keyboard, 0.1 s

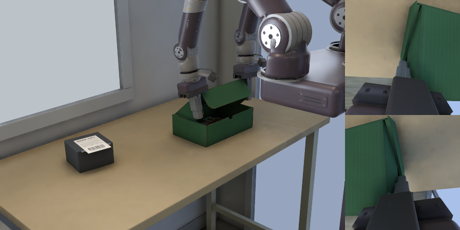R 262 534 1607, 3 99 -16, 73 9 68, 0. L 70 533 1430, 16 99 -5, 73 -9 67, 0. Base. Camera 1426, -1 35 94, 100 3 0

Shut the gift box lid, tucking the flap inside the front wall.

R> d3 f4 w1 i2 j1 L> a1 f4 s3 i1 j1
